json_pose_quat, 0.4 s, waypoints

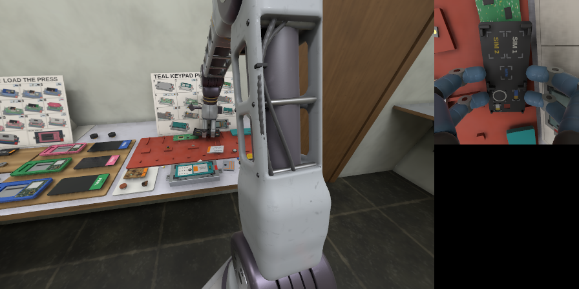R 794 -232 30, 9 2 -100, 76 -64 6, 47, tips 18 -32 131, 18 31 131, -18 31 130, -18 -31 131. Base. Head -41 34. Camera 313 132 368, 63 -54 -56, -66 -76 0
{"arm": {"position": [0.794, -0.232, 0.030], "rotation": [0.012, 0.905, 0.423, 0.046], "gripper": 0.047, "thumb": [0.018, -0.032, 0.131], "index": [0.018, 0.031, 0.131], "middle": [-0.018, 0.031, 0.130], "ring": [-0.018, -0.031, 0.131]}, "base": [0.000, 0.000, 0.000], "head": [-0.714, 0.592]}

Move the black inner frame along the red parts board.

{"arm": {"position": [0.876, -0.105, 0.038], "rotation": [0.004, 0.884, 0.467, 0.028], "gripper": 0.032, "thumb": [0.018, -0.028, 0.131], "index": [0.018, 0.026, 0.129], "middle": [-0.018, 0.026, 0.129], "ring": [-0.018, -0.026, 0.129]}}
